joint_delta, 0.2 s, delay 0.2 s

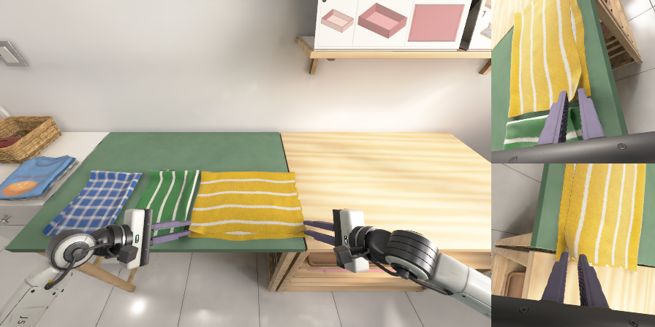R joints -3 60 -30 133 -148 52 -41, 399 -194 811, 54 35 -77, 82 0 57, 17. L joints -17 34 1 124 -120 61 -88, 400 185 809, 47 -57 -67, -82 0 -57, 17. Torso joints 368. Base. Head 0 45. Camera 151 0 1339, 71 0 -71, 0 -100 0

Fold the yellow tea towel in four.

R458590558550542474535515 L466536561546548519516515 B500500500 E500500
